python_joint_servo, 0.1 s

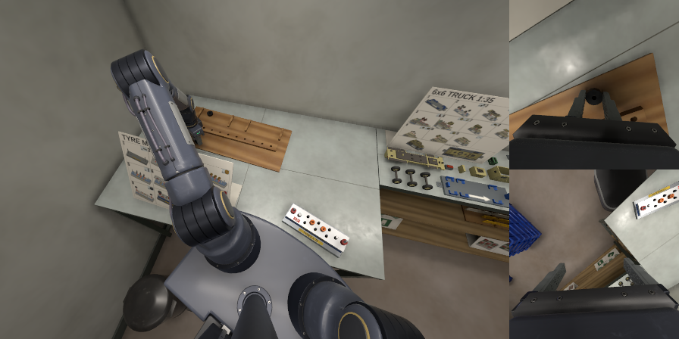R joints -16 -3 -40 97 -21 77 -4, 331 -429 1158, 1 0 -100, 29 96 0, 110. L joints 54 46 -1 82 -18 37 -55, 344 590 811, 0 0 -100, 23 97 0, 31. Torso joints 582. Base. Head 35 61. Camera 26 38 1577, 39 27 -88, 57 -82 0
right.servo_j([-0.274, -0.051, -0.689, 1.694, -0.359, 1.347, -0.064])
right.gripper.move(0.110)
left.servo_j([0.942, 0.803, -0.017, 1.437, -0.318, 0.638, -0.955])
left.gripper.move(0.031)
torso.move(0.582)
base.move(0.000, 0.000, 0.000)
head.move(0.603, 1.073)

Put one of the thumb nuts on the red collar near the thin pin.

left.servo_j([0.924, 0.726, -0.014, 1.473, -0.313, 0.683, -0.950])
left.gripper.move(0.000)
head.move(0.601, 1.071)
